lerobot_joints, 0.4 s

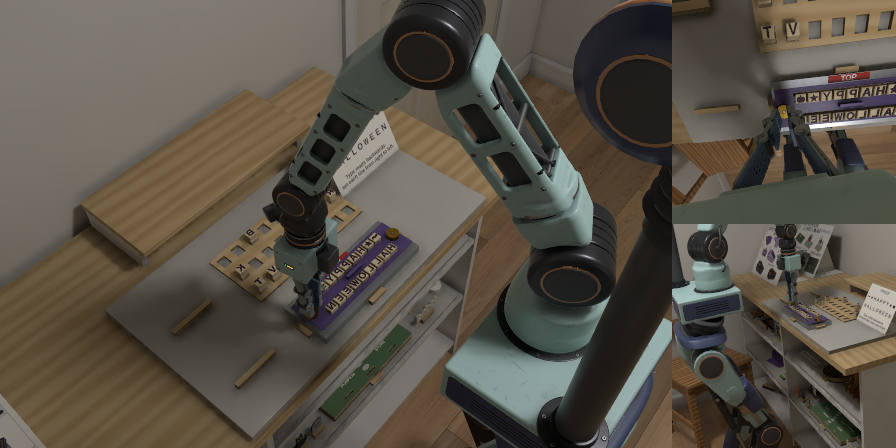R joints -26 29 -6 127 7 24 5, 383 132 78, 0 0 -100, 16 -99 0, 13. Torso joints 393. Base. Camera -126 626 1095, 44 -49 -76, -76 -65 -2
{"j1.pos": -25.5, "j2.pos": 29.2, "j3.pos": -5.6, "j4.pos": 127.3, "j5.pos": 6.8, "j6.pos": 23.6, "j7.pos": 5.4, "grip.pos": 9, "t1.pos": 392.8, "forward.pos": 0.0, "left.pos": 0.0, "turn_left.pos": 0.0}

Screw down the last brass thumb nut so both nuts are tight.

{"j1.pos": -13.2, "j2.pos": 29.4, "j3.pos": 8.4, "j4.pos": 127.3, "j5.pos": -10.1, "j6.pos": 23.8, "j7.pos": -34.1, "grip.pos": 9, "t1.pos": 392.8, "forward.pos": -0.1, "left.pos": -0.1, "turn_left.pos": 0.0}
